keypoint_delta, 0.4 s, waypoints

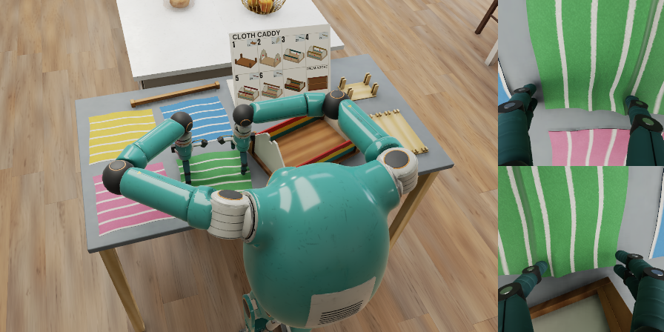R 24 1198 1027, -3 100 8, -23 -8 97, 100, tips 0 -59 146, 12 58 147, -12 58 147. L -170 1214 985, -1 100 2, 23 2 -97, 126, tips 0 76 145, 12 -74 147, -12 -74 147. Base. Camera 2090, 4 77 64, 100 -5 0

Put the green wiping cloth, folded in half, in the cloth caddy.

R499509503t500500500i500500500m500500500 L498504506497503517501495499t500483505i500500500m500500500 B500500500
